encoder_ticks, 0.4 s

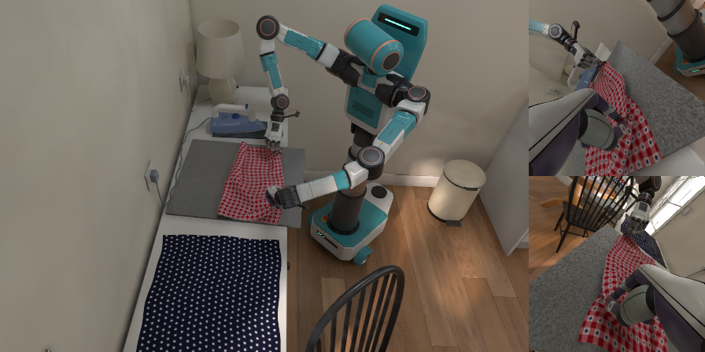R joints -46 131 1 135 -15 -26 115, 367 -227 61, 1 0 -100, 82 57 1, 0, tips 22 47 119, 21 61 122, 7 36 87, -9 31 82, -19 33 74. L joints 79 14 -89 41 126 -75 -121, 615 15 60, 22 -24 -94, 68 73 -3, 0, tips 24 -48 118, 22 -62 123, 7 -36 87, -9 -31 79, -19 -32 72. Torso joints 404. Camera 1374 751 1309, -48 -51 -71, -74 67 2
1521,3536,2057,3587,1879,1757,3360,0,22,47,119,21,61,122,7,36,87,-9,31,82,-19,33,74,2944,2206,1033,2520,3485,1192,667,0,24,-48,118,22,-62,123,7,-36,87,-9,-31,79,-19,-32,72,404

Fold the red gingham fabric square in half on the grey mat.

1802,3594,1931,3625,1943,1918,3384,0,22,50,117,21,59,122,7,36,87,-9,31,81,-18,33,75,3035,2180,1044,2509,3502,1136,780,0,23,-54,115,21,-59,122,7,-36,87,-9,-31,78,-18,-33,72,406
